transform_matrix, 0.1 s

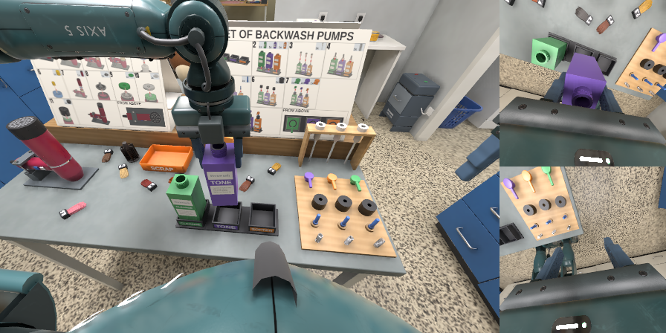R 331 -347 254, -1 0 -100, -5 -100 0, 77. L 365 86 211, 1 0 -100, 12 -99 0, 55. Base. Head 5 46. Camera 110 7 466, 69 6 -72, 9 -100 0
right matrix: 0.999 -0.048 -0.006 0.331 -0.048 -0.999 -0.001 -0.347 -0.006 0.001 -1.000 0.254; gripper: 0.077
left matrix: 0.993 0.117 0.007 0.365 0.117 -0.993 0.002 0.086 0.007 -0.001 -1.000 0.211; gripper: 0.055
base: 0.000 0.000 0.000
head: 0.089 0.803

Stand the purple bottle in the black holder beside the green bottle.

right matrix: 0.999 -0.049 -0.006 0.331 -0.049 -0.999 -0.006 -0.349 -0.006 0.006 -1.000 0.254
left matrix: 1.000 0.031 0.007 0.365 0.031 -1.000 0.001 0.086 0.007 -0.001 -1.000 0.174; gripper: 0.045
